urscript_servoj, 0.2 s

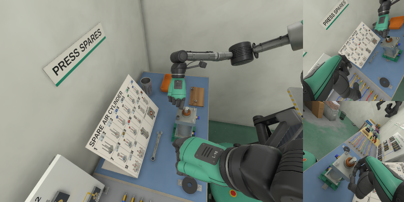R joints 54 12 -42 70 73 -88 -59, 510 4 195, -1 1 -100, -13 99 1, 3, tips 19 34 106, 19 58 108, 6 45 63, -10 43 56, -22 42 51. L joints 46 87 -30 118 91 -67 6, 439 322 362, 1 0 -100, -91 42 -1, 32, tips 16 -15 108, 16 -79 108, 6 -43 74, -10 -40 66, -21 -39 59. Torso joints 359. Base. Camera 475 452 729, 25 -63 -74, -96 -26 -10
servoj([0.9452, 0.2101, -0.7254, 1.2175, 1.2827, -1.5279, -1.0327]) # right
rq_move(248) # right
set_thumb([0.019, 0.034, 0.106]) # right
set_index([0.019, 0.058, 0.108]) # right
set_middle([0.006, 0.045, 0.063]) # right
set_ring([-0.010, 0.043, 0.056]) # right
set_little([-0.022, 0.042, 0.051]) # right
servoj([0.7963, 1.5164, -0.5177, 2.0508, 1.5849, -1.1611, 0.0976]) # left
rq_move(171) # left
set_thumb([0.016, -0.015, 0.108]) # left
set_index([0.016, -0.079, 0.108]) # left
set_middle([0.006, -0.043, 0.074]) # left
set_ring([-0.010, -0.040, 0.066]) # left
set_little([-0.021, -0.039, 0.059]) # left
set_torso([0.359])
set_base([0.000, 0.000, 0.0000])

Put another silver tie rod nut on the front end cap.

servoj([0.9414, 0.2125, -0.7256, 1.2207, 1.2824, -1.5272, -1.0338]) # right
rq_move(255) # right
set_thumb([0.019, 0.039, 0.104]) # right
set_index([0.020, 0.053, 0.105]) # right
set_ring([-0.011, 0.042, 0.056]) # right
set_little([-0.021, 0.041, 0.051]) # right
set_thumb([0.016, -0.014, 0.108]) # left
set_little([-0.021, -0.039, 0.060]) # left
set_base([0.000, 0.000, 0.0001])
